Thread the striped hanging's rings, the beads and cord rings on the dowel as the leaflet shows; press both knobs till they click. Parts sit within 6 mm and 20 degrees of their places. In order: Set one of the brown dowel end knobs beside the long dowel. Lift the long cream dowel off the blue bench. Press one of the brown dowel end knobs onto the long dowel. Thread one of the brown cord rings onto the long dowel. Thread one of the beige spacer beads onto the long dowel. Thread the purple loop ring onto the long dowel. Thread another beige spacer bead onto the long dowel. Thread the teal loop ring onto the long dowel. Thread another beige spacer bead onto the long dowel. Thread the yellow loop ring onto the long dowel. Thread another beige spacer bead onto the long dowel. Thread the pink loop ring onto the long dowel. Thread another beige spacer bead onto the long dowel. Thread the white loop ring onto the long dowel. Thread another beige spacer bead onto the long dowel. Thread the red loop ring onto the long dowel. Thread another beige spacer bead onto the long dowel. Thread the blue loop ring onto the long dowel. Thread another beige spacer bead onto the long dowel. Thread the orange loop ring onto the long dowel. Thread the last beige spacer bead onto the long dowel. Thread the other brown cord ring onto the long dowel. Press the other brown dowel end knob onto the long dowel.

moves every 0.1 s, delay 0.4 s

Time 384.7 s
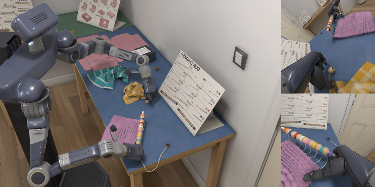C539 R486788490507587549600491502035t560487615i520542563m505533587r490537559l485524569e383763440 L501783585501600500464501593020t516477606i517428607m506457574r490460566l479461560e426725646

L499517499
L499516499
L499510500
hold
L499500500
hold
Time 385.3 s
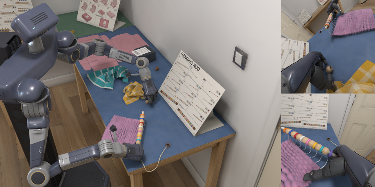C539 R486788490507587549600491502035t560487615i520542563m505533587r490537559l485524569e383763440 L500789585500600500463500593020t516477606i517428607m506457574r490460566l479461560e426728645

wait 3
L499499499
hold
hold
L500499499
hold
hold
Lt501496500i501505500
hold
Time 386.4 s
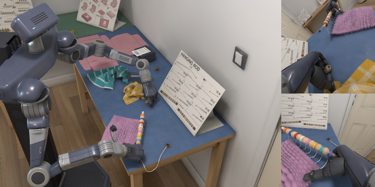C539 R486788490507587549600491502035t560487615i520542563m505533587r490537559l485524569e383763440 L501790584500600500463500593020t516477606i517428607m506457574r490460566l479461560e426729645

hold
Lt500498500i500504501
Lt500498500i500504501
Lt500498500i500505500
Lt501497500i501506500
Lt500500499i500502499
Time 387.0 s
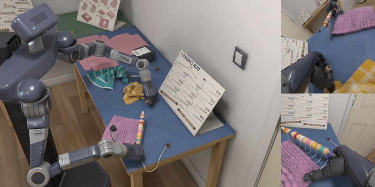C539 R486788490507587549600491502035t560487615i520542563m505533587r490537559l485524569e383763440 L501790584500600500463500593014t517473606i518433607m506457574r490460566l479461560e426729644

Lt500497498i501504498m500500499r500499498l500500499
Lt500495498i501505497m500500497r500500497l500500497
hold
Lm500500497r500500497
Lm500500497r500500497l501500498
